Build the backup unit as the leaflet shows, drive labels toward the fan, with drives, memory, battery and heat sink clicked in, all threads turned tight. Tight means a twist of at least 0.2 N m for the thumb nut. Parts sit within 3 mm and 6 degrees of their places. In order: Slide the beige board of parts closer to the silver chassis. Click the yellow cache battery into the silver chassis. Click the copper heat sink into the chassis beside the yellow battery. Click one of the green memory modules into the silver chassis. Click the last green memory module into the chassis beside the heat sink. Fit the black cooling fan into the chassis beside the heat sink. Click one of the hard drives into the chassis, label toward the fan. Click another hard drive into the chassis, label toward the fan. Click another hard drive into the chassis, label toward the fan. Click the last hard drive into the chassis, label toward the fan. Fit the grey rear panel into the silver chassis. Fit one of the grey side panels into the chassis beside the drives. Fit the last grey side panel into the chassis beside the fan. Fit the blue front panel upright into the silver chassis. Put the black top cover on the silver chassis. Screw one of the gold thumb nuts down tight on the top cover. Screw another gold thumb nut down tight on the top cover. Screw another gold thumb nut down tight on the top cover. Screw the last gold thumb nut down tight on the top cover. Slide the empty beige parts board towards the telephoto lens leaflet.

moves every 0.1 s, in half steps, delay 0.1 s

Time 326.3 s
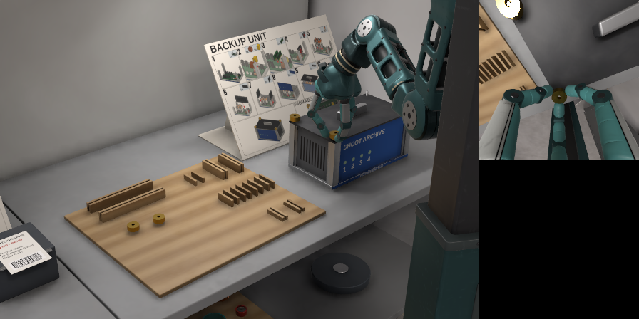C528 R555668603500600500599500485025t500479651i518510651m482510651e588627537

R500500500500474500500t500514493i481489489m519489489
R500500500500560500500i483490490
R500500500500610500500t500512494
R498498499500618500500t500509496i487493493m513492493
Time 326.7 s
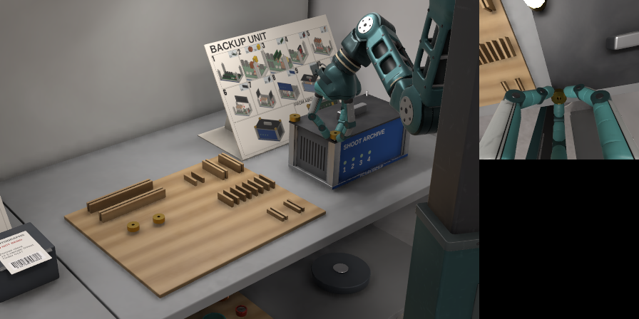C528 R555668603501600500597499477020t500482650i515509650m484509651e588627537

R498500499500618500500t500503499i495497498m505497498
R500500500502604501500t500499500i499500500m499500500
R500498500503526499500t500499500i501500500m499501500
R498500499501442498500
